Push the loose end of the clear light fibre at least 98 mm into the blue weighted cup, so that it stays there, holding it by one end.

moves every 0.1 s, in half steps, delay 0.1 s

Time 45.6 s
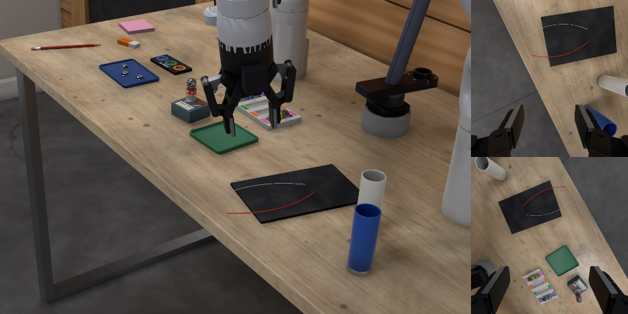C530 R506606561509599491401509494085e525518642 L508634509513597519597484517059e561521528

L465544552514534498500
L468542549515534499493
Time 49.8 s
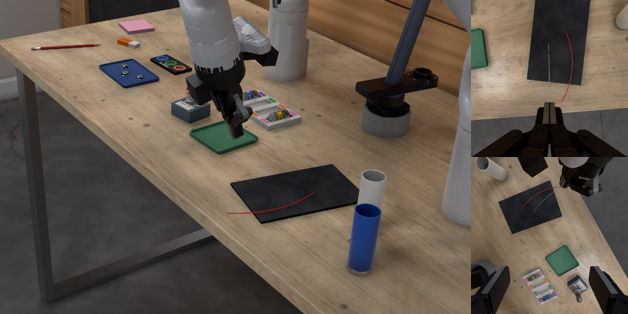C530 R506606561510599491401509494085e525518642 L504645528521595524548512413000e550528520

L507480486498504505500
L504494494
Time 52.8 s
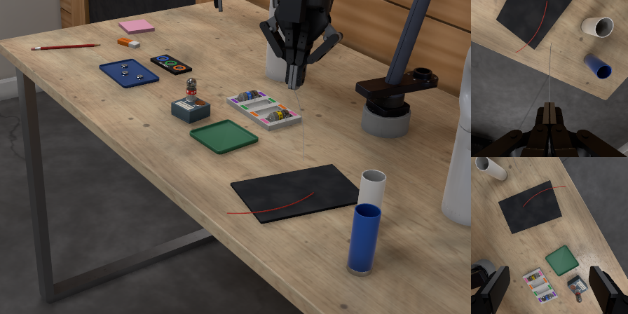C530 R507606561510599491401509494085e525518642 L525616512495598483590497457000e601510533

L541482474479472508500
L542486476481472507500
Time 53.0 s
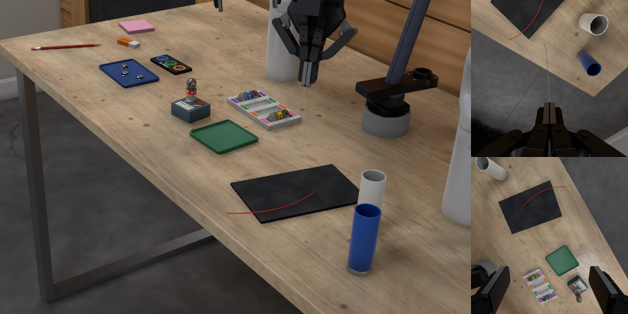C530 R506606561510599491401509494085e525518642 L529614509493597475595498468000e607510533

L542488476481472507500
L542490476481472507500
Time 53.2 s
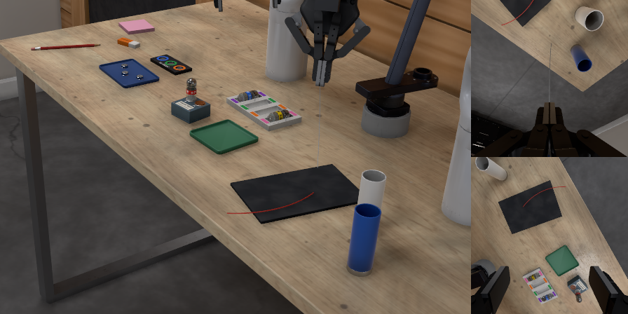C530 R507606561510599491401509494085e525518642 L534612507493594468598499478000e612510534

L542494476479472508500
L542496476479470508500
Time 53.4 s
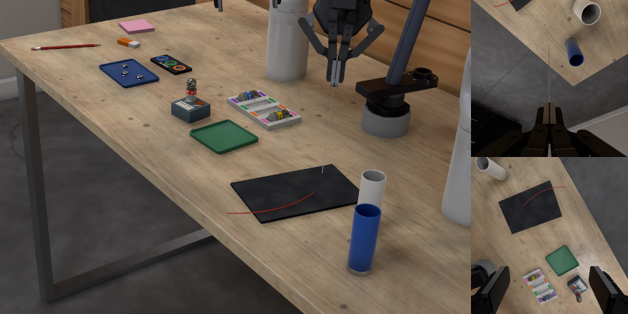C530 R507606561510599491401509494085e525518642 L539611504494592460599501489000e616510534

L538498477481470507500
L536500478482472509500
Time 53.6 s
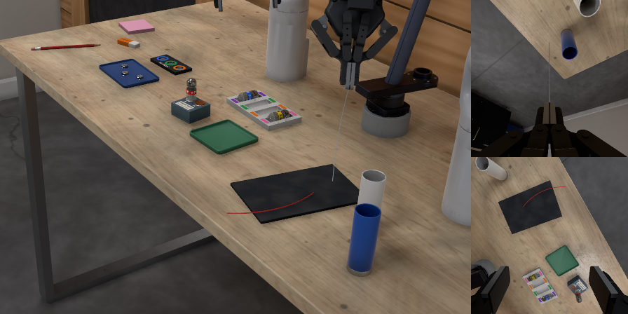C530 R506606561510599491401509494085e525518642 L543611501497588453600504501000e618510534

L533504482483476506500
L526504485486480504500
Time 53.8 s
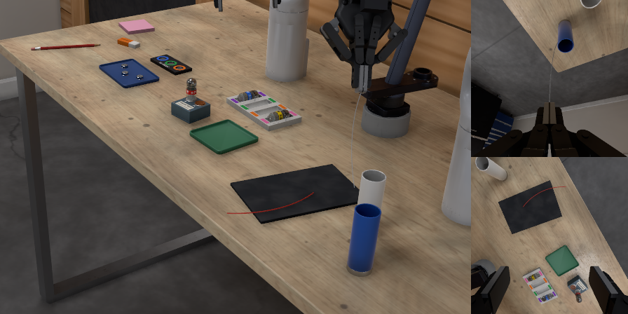C530 R507606561509599491401509494085e525518642 L547611499499585447599508511000e619510534

L517504490490486502500
L513502494493490503500
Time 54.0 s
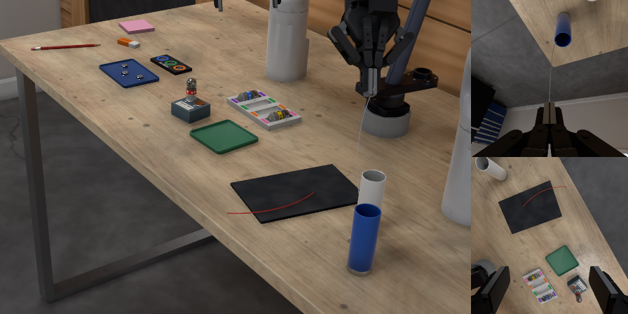C530 R507606561509599491401509494085e525518642 L550612497501582443598510517000e618510534

L507502497496494502500
hold
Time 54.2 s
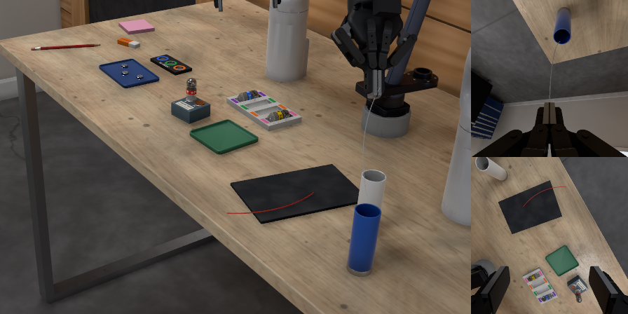C530 R507606561509599491401509494085e525518642 L551612496502581441597512520000e618510534

hold
hold
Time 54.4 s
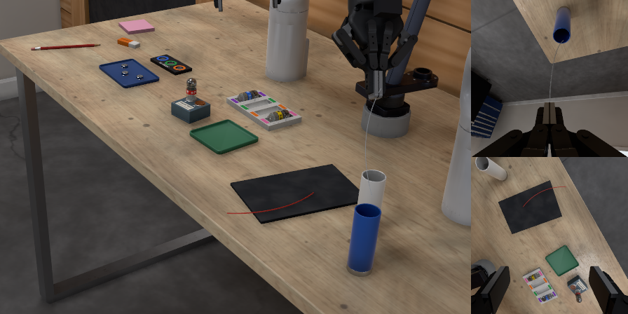C530 R507606561509599491401509494085e525518642 L551612496502581441597512520000e618510534

hold
hold
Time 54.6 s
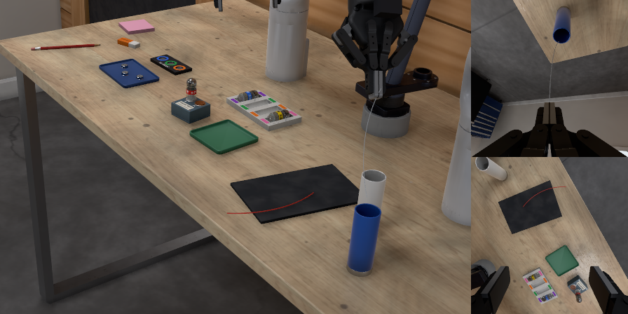C530 R506606561509599491401509494085e525518642 L551612496502581441597512520000e618510534

hold
hold
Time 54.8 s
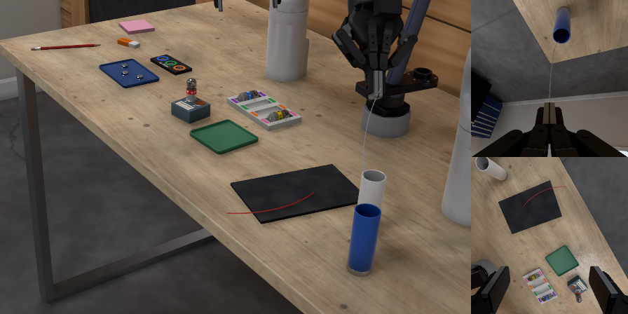C530 R507606561509599491401509494085e525518642 L551612496503581441597512520000e618510534

hold
hold
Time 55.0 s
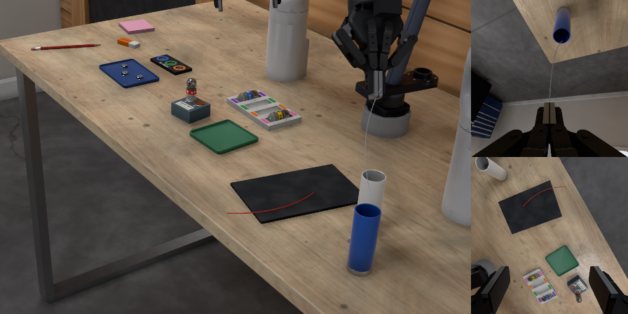C530 R506606561509599491401509494085e525518642 L551612496503581441597512520000e618510534

L502508499
L502516499
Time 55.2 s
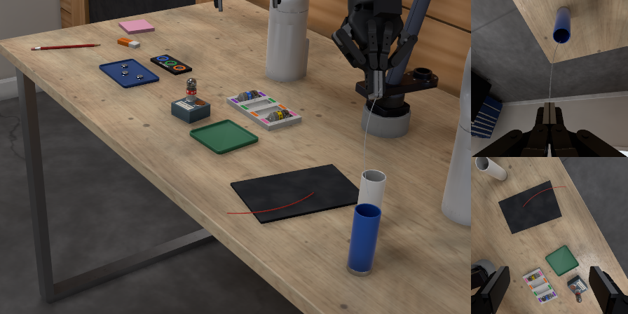C530 R507606561509599491401509494085e525518642 L551612496502581441597512520000e618510534

L504518498
L503518496
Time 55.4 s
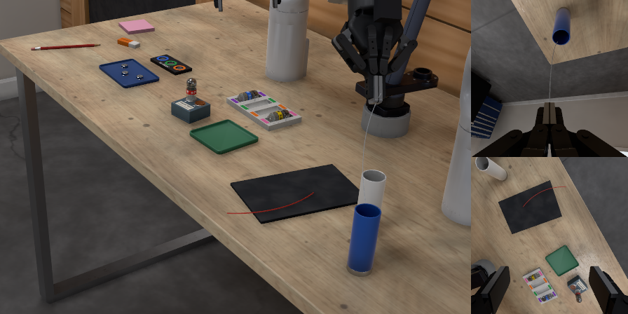C530 R506606561509599491401509494085e525518642 L551614496503581441597512520000e617510534

L503526496
L503536496
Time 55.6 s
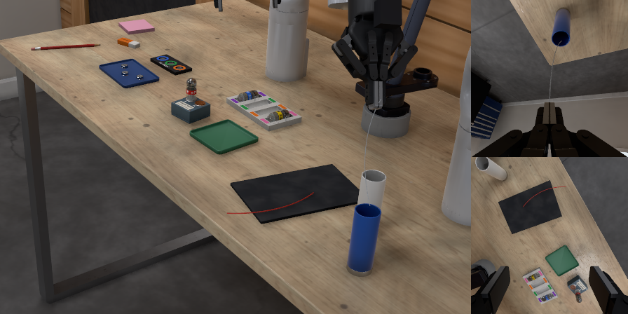C530 R506606561509599491401509494085e525518642 L551616496503581441597512520000e616510534

L504548494
L506558490
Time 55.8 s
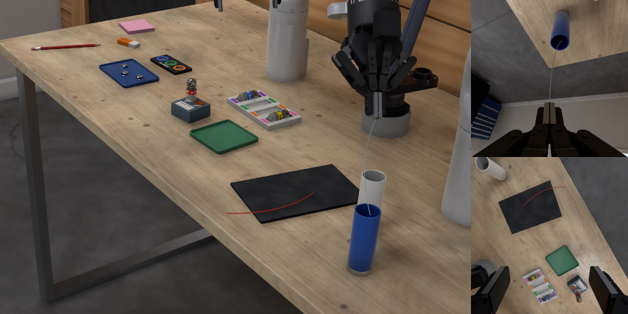C530 R506606561509599491401509494085e525518642 L552621495503581441597512520000e613510533

L507564492
L505564496
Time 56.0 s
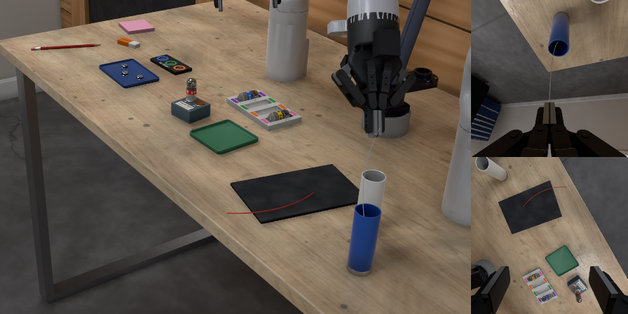C530 R506606561509599491401509494085e525518642 L552628494503581441597511521000e609510533

L503562496
L501554497
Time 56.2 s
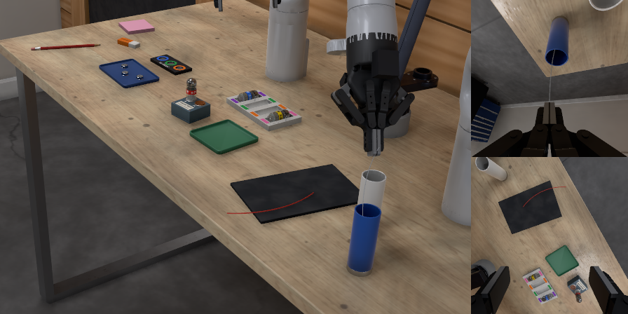C530 R507606561509599491401509494085e525518642 L553635493503581441597511521000e602510533

L502540499
L501528502
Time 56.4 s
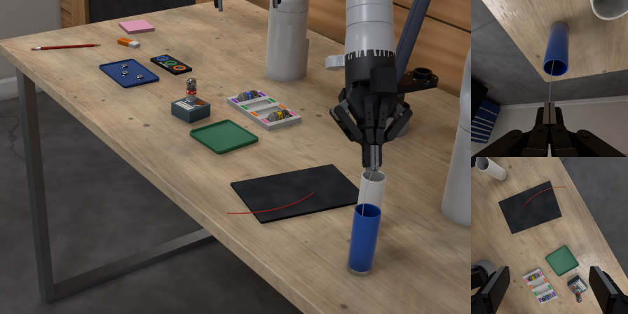C530 R507606561509599491401509494085e525518642 L553641493503581441597511521000e595511533

L499514503
hold
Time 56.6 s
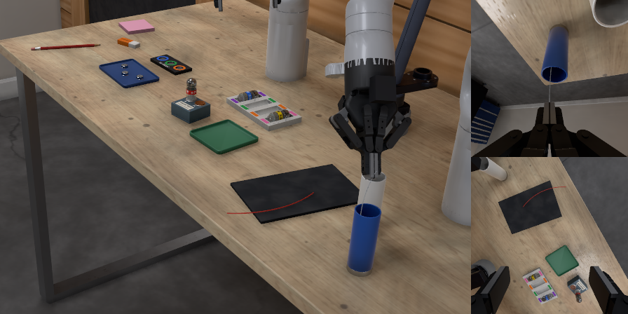C530 R507606561509599491401509494085e525518642 L553643493503581441597511521000e591511533

hold
L500498500
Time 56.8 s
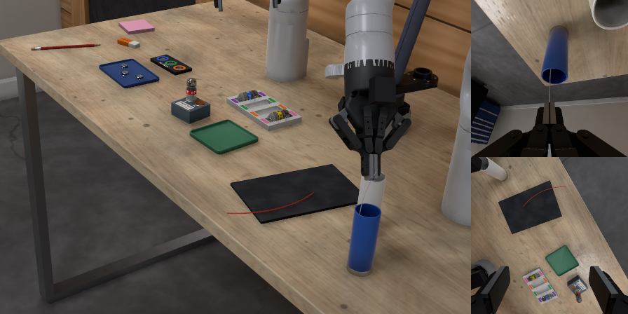C530 R506606561509599491401509494085e525518642 L553643493503581441597512520000e590511533

L502496499500500500540
L500498500500500500540
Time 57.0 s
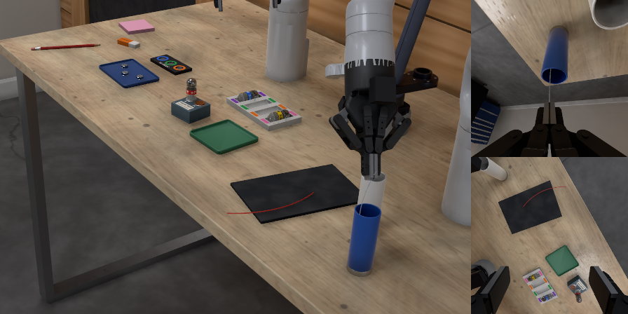C530 R506606561509599491401509494085e525518642 L553643493503581441597512520000e591511533

L499500498500500500540
L499500498500500500540
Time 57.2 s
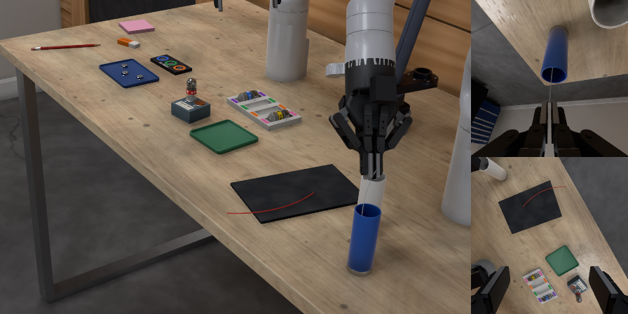C530 R506606561509599491401509494085e525518642 L553643493503581441597512520011e591511533

L500500500500500500531
hold
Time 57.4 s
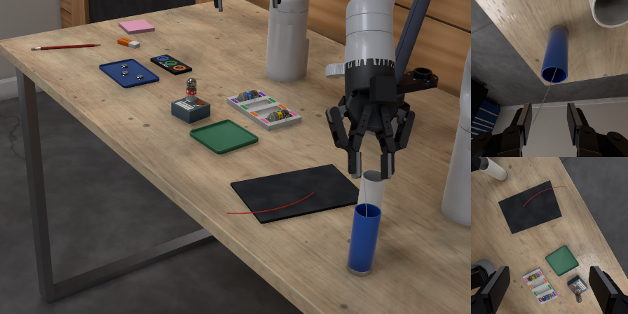C530 R507606561509599491401509494085e525518642 L553643493503581441597512520050e591511533

hold
hold
L500474513500500500517
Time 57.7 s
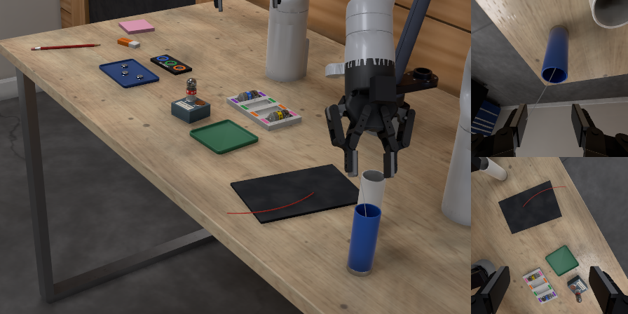C530 R506606561509599491401509494085e525518642 L553643493502581441597512520051e591511533

L498446528500500500534
L497424539
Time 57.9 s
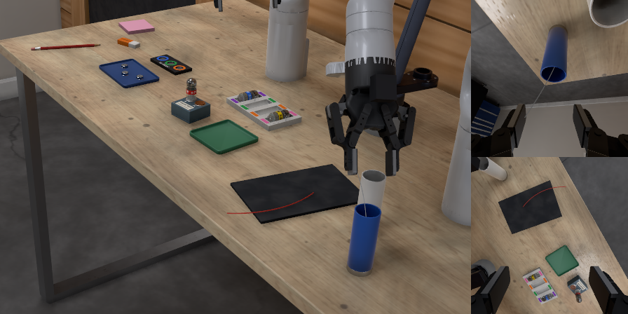C530 R507606561509599491401509494085e525518642 L553641494503581441597512520063e594511533

L497416546
L498422543
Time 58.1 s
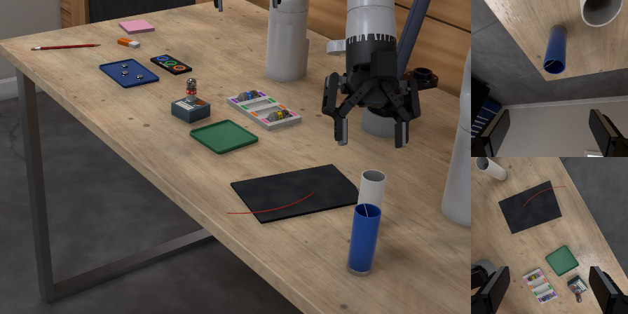C530 R506606561510599491401509494085e525518642 L553633499502581441597512520085e603510533

L498440532
L498468519
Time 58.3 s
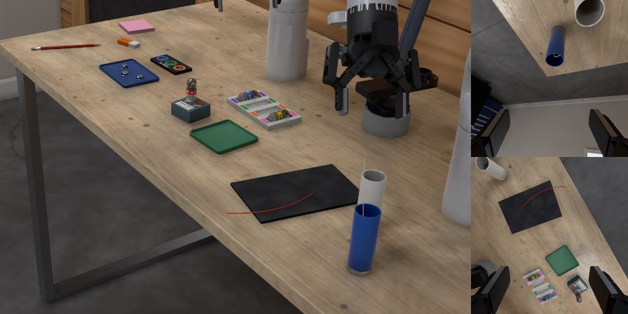C530 R506606561510599491401509494085e525518642 L553624503502581441597512520085e610510533

hold
L500500500
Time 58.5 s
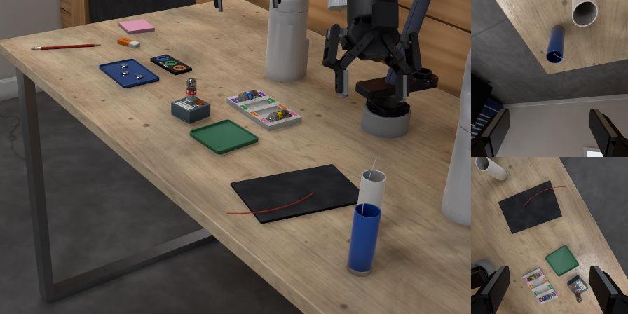C530 R507606561510599491401509494085e525518642 L552620506502581441597512520085e613510533

hold
hold
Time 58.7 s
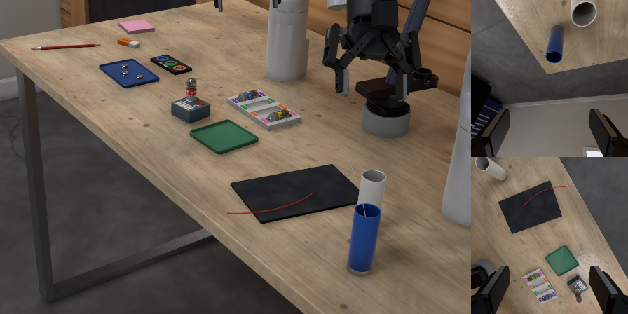C530 R507606561509599491401509494085e525518642 L552620506502581441597512520085e612510533

hold
hold
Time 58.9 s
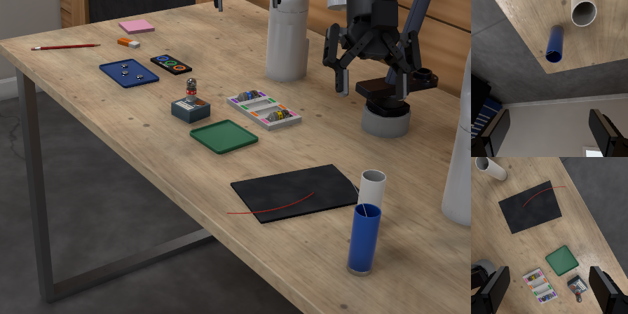C530 R507606561509599491401509494085e525518642 L552620506502581441597512520085e612510533

hold
hold
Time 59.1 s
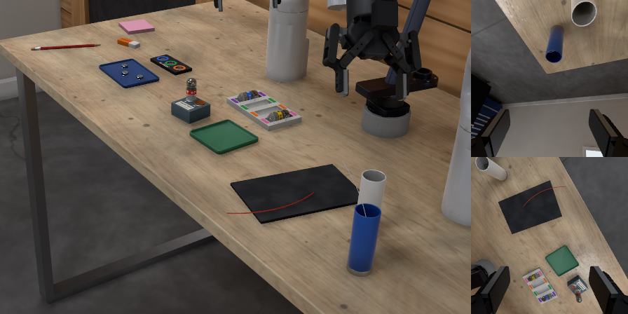C530 R507606561509599491401509494085e525518642 L552620506502581441597512520085e612510533

hold
hold
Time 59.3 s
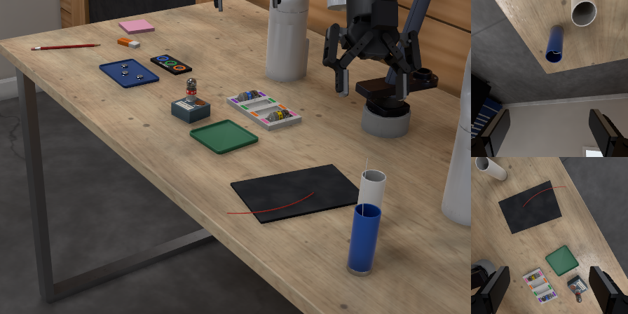C530 R507606561509599491401509494085e525518642 L552620506502581441597512520085e612510533

hold
hold
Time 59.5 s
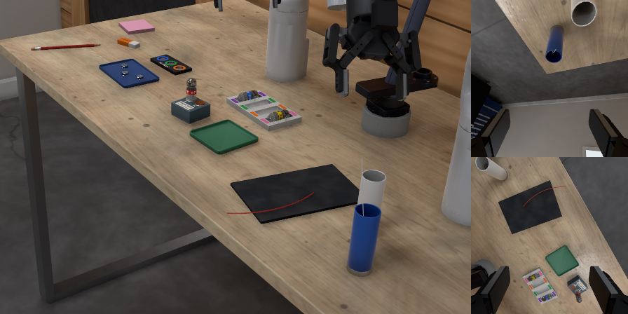C530 R507606561509599491401509494085e525518642 L552620506502581441597512520085e612510533

hold
hold
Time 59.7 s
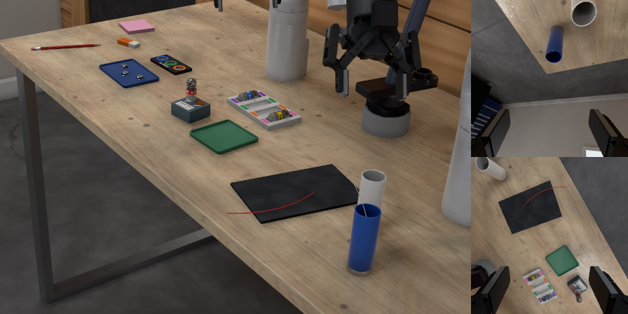C530 R507606561509599491401509494085e525518642 L552620506502581441597512520085e612510533

hold
hold
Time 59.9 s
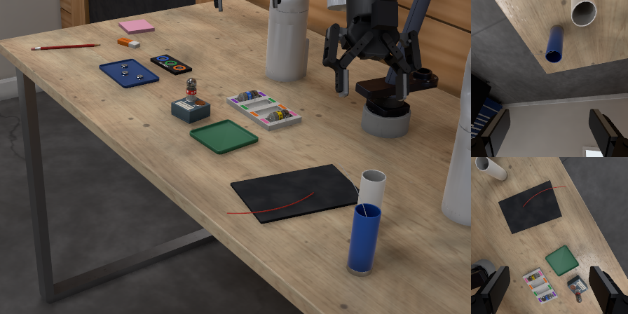C530 R507606561509599491401509494085e525518642 L552620506502581441597512520085e612510533

hold
hold
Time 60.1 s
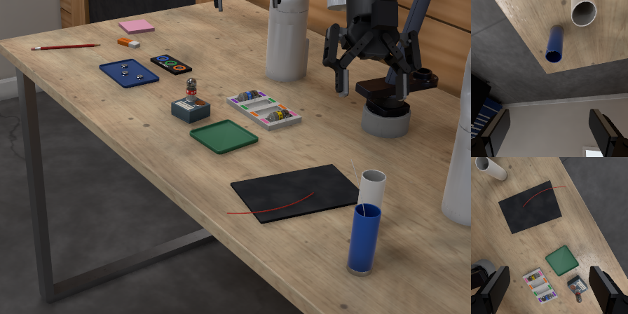C530 R507606561509599491401509494085e525518642 L552620506502581441597512520085e612510533

done
